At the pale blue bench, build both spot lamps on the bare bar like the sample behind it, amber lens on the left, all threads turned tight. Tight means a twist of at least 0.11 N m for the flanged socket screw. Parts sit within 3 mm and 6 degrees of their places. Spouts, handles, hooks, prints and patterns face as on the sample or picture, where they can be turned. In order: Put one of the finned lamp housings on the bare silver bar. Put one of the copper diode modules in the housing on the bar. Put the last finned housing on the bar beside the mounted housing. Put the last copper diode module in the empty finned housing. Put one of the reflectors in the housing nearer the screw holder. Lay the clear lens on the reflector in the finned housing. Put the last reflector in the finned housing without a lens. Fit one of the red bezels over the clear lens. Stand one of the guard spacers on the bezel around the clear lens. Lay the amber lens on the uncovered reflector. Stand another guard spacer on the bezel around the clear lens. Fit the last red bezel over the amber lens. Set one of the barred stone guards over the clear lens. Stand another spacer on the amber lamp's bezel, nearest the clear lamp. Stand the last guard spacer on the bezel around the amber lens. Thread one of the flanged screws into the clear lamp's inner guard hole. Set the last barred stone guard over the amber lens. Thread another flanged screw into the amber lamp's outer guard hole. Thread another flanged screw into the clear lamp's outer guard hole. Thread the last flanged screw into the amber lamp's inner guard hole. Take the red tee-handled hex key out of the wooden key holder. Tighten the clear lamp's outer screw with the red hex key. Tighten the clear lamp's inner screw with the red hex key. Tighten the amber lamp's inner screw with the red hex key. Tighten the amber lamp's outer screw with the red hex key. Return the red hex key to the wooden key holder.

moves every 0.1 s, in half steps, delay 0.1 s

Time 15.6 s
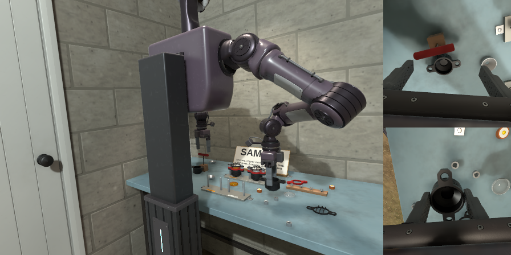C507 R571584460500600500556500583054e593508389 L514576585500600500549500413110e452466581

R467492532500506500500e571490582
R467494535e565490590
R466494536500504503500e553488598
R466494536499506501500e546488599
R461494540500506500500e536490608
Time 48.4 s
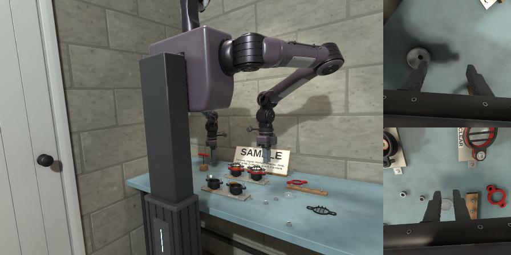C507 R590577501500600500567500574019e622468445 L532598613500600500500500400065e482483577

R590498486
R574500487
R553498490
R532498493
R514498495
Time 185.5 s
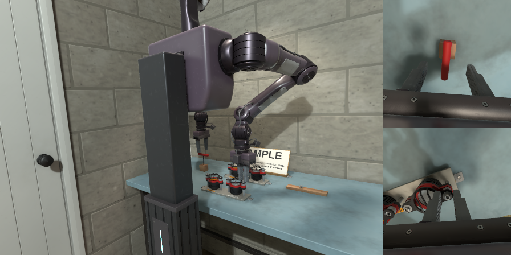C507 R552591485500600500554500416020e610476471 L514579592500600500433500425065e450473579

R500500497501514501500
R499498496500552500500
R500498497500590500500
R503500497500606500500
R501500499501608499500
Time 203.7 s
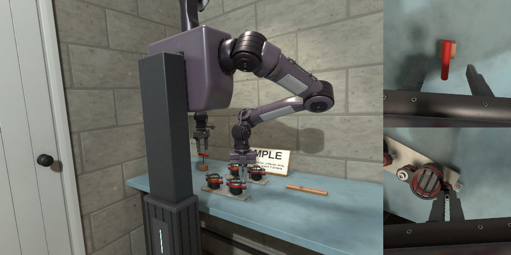C507 R552591485500600500599500483007e611503444 L514578592500600500433500426065e450473579

hold
R500500497500500500500
hold
hold
hold
R500500497500500500500
hold
hold
hold
R500500497500500500515
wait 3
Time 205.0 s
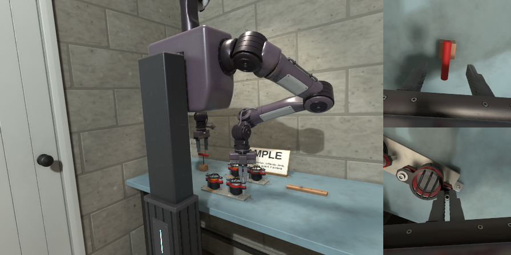C507 R552591485500600500598500483007e611503444 L514579592500600500433500426065e450473579

R500500497
hold
R499496499
R500486497e506484513
R504474496501498499500e515468519
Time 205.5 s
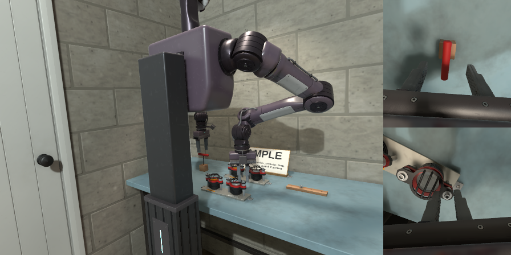C507 R552590485500600500598500483022e611502445 L514579592500600500433500426065e450473579

R514462498501494499500e520454519
R530460500500490500500e524446508
R555474504499484501500e526448481
R576490507499476501500e526456457
R594496509500468500500
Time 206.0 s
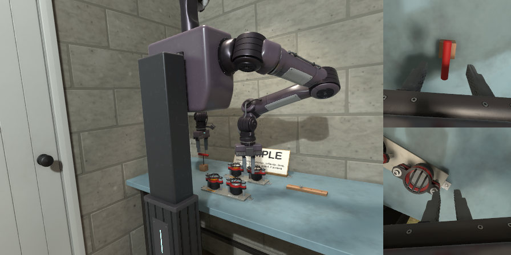C507 R563583486500600500600500496022e618489442 L513579592500600500433500425065e450473579

R606498512501464499500
R610500514500464500500
R608504512500464500500
R607514511500464500500
R606526512501464499500
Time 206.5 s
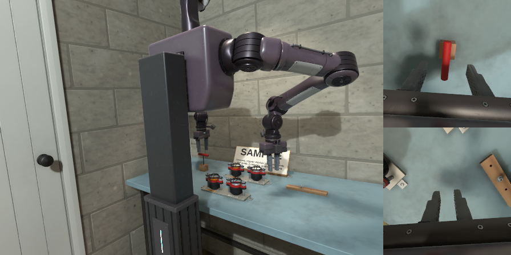C507 R593584490500600500596500529022e622481430 L514578592500600500433500426065e450473579

R600540512501466499500
R593550510499468499500
R582552507499472499500
R568546506501476499500
R545530505501484499500
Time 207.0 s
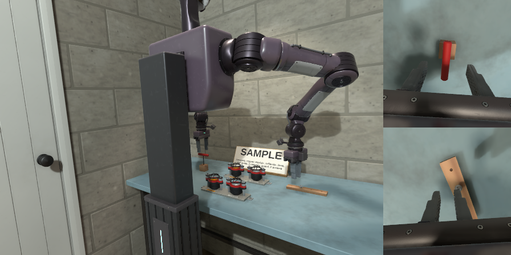C507 R617597493500600500584500555022e621483433 L514579592500600500433500426065e450473579

R524514503501492499500
R507504499
hold
hold
hold
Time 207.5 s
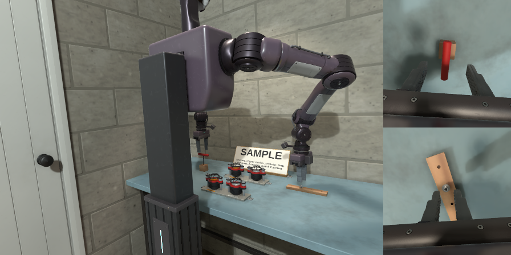C507 R621599494500600500582500558022e621484434 L514578592500600500433500425065e450473579

R497506500500500500503
R494512500
R494520500
R496526498
R499522499
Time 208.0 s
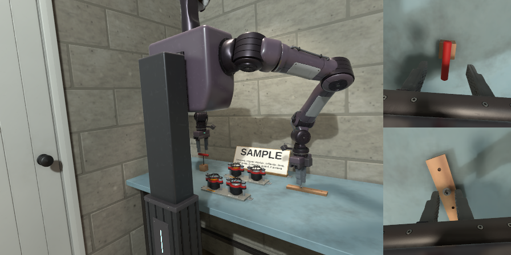C507 R620604494500600500582500558025e620486436 L514578592500600500433500426065e450473579

R499514499
R499506499
hold
hold
R499498499500500500483
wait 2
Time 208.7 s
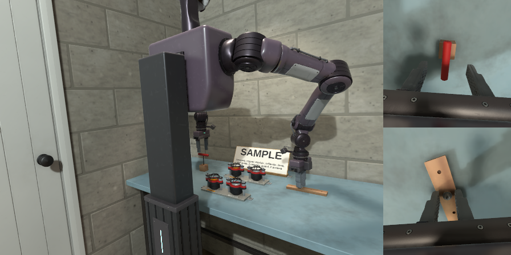C507 R620606494500600500582500558025e619488436 L514578592500600500433500426065e450473579

hold
hold
hold
R500496497500500500497
R500486497
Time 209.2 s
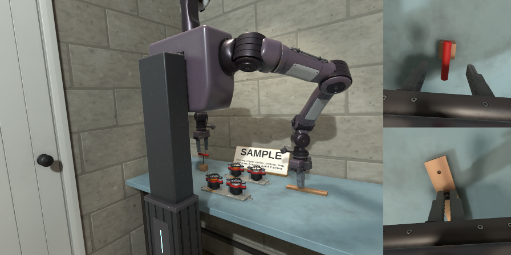C507 R620605494500600500582500558008e619488436 L514578592500600500433500426065e450473579

R499474499500498500500
R492464500500490500500
R485458498500480500500
R472466501500460500500
R460480504500440500500e503482519
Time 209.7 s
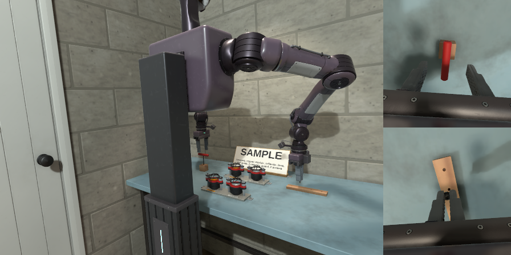C507 R617597494500600500571500571008e621483434 L514578592500600500433500426065e450473579

R449488506500422500500e503480524
R443488506500412500500
R440486506500408500500
R440486506500408500500
R439486504500406500500e497486538
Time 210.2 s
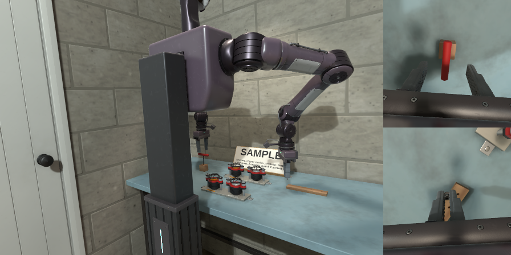C507 R602593496500600500496500600008e621478440 L514579592500600500433500426065e450473579

R439488504500406500500e495482545
R440488506500408500500
R440486506500408500500
R440486506501406501500
R440488506501406501500e490496536
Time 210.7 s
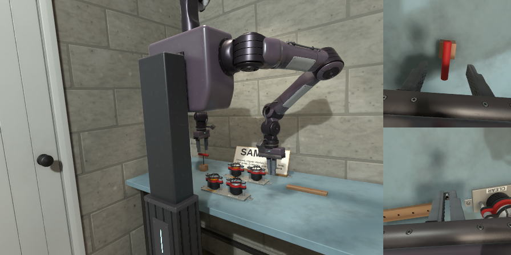C507 R585590498500600500419500559008e620474451 L514579592500600500433500426065e450473579

R440486506500408500500e487500539
R439486504500408500500
R440486506500406500500
R440488506500406500500
R440488506500408500500
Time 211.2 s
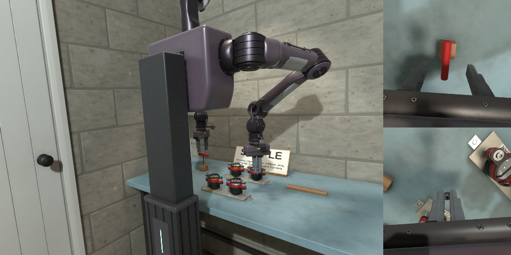C507 R570587500500600500401500483008e616472461 L514579592500600500433500426065e450473579

R440486506500408500500
R440486503500408500500e463476560
R442486504501408501500
R442488504499406501500
R440488503500406500500
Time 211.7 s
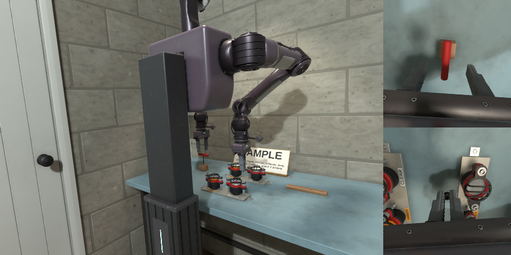C507 R552583502500600500460500409008e605466480 L514579592500600500433500425065e450473579

R440490506500408500500
R440492506500408500500
R442494504501406501500
R443496503501410501500e450496537
R449498503500422500500e460508528
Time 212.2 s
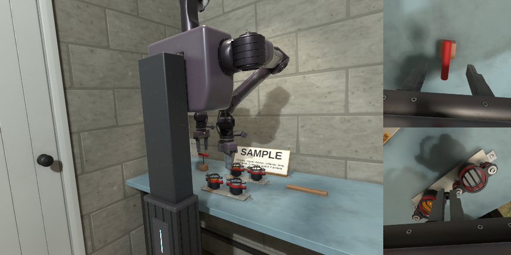C507 R536582504500600500545500411008e590462493 L513579592500600500433500425065e450473579

R459500502500436500500e464504522
R474500502500456500500e478506514
R486498499500474500500e496510504
R494498497
hold
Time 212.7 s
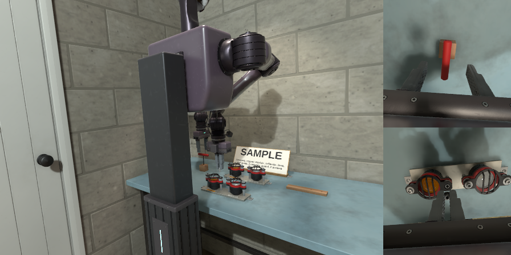C507 R529582505500600500574500433008e585464496 L514578592500600500433500426065e450473579

hold
R499500499500500500500
hold
R500500497
R500510497
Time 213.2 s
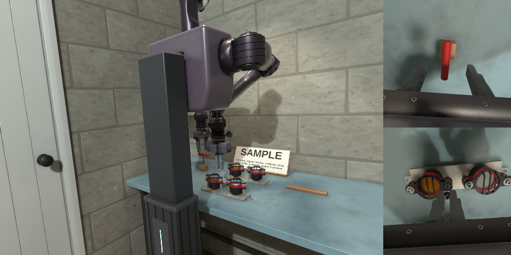C507 R529582505500600500574500433008e585464496 L514579592500600500433500426065e450473579

R500522497
R500528497
R502528496
R500524497e503524497
R500518497e506526495
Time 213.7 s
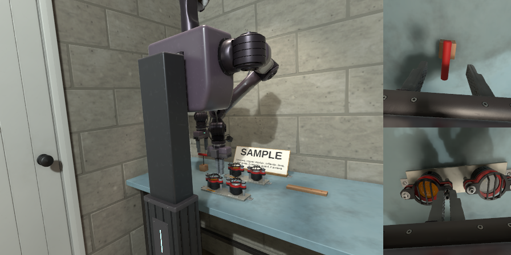C507 R529589505500600500574500433008e584470496 L514579592500600500433500426065e450473579

R500512497e507524493
R500508497e507520493
hold
hold
R499500499500546500500
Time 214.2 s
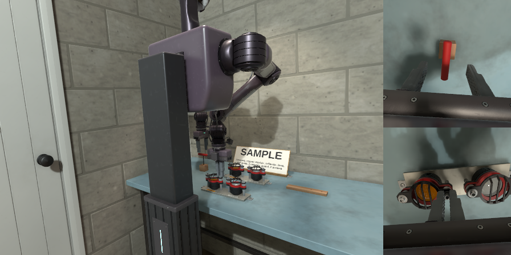C507 R529591505500600500574500433008e585474495 L514578592500600500433500426065e450473579

R499502499501592501500
R499502499501608501500
R499502499500610500500
R499502499500612500500
R499502499501612499500
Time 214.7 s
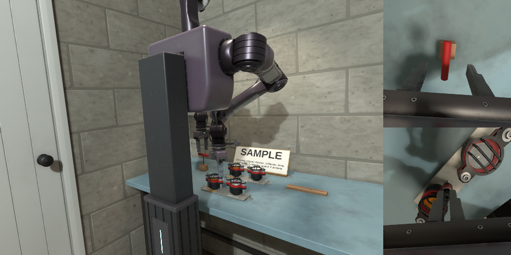C507 R529591505500600499488499401008e591484489 L514578592500600500433500426065e450473579

R499502501501612499500
R499502501501610501500
R499502501501610501500
R499502501503612500500
R500502503503612500500
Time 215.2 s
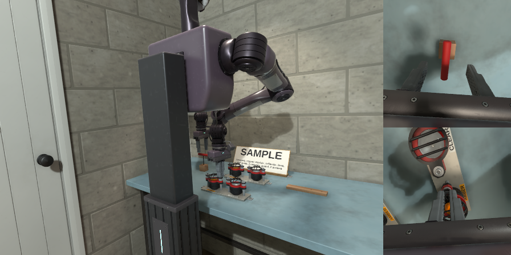C507 R529591504500600500408500460008e594495482 L514578592500600500433500425065e450473579

R500502503500612500500e502522485
R501502501500612500500e499510493
R501502501501612499500e500498500
R501502501501610499500e500500500
R501502501501610499500e500500500
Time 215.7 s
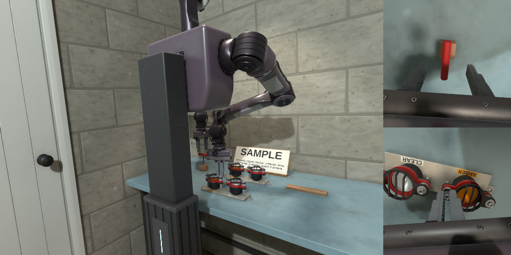C507 R529591504500600499419500559008e594498480 L513579592500600500433500426065e450473579

R501502501501612499500e500496503
R501502501501612499500e500500500
R503502500501612499500e500498503
R503502500501612499500e501498501
R503502500501610499500e499500501
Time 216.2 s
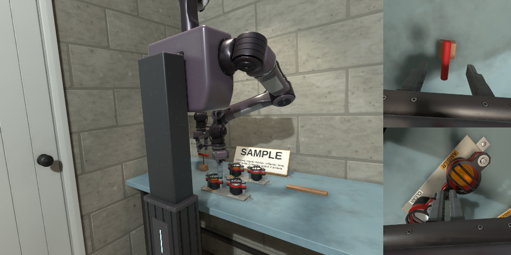C507 R529591505500600500511500599008e594498480 L513579592500600500433500426065e450473579

R503502500501610499500e499498501
R503502500501612499500e499502499
R503502500500612500500e499502499
R501502499500612500500e500504497
R501502499500612500500e497500503
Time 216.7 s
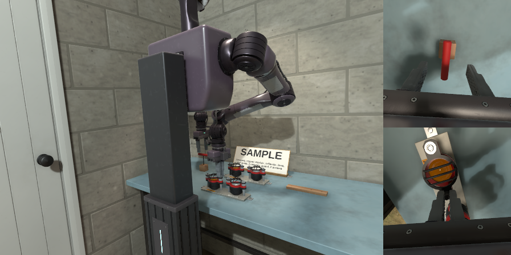C507 R529591505500600500591500541008e594498479 L514579592500600500433500426065e450473579

R501502499500610500500e500506497
R501502499501602499500
R501502499501566499500
R500502497500524500500
hold
